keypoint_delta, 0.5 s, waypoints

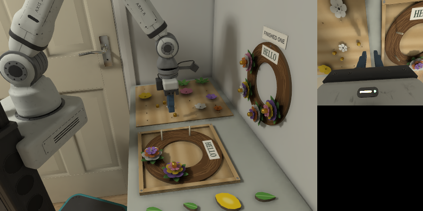R 10 431 739, 1 100 -1, 9 -1 -100, 22. Base. Camera 499, -4 50 87, 100 8 0

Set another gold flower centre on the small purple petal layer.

R515528542500500501500500501 B501500500
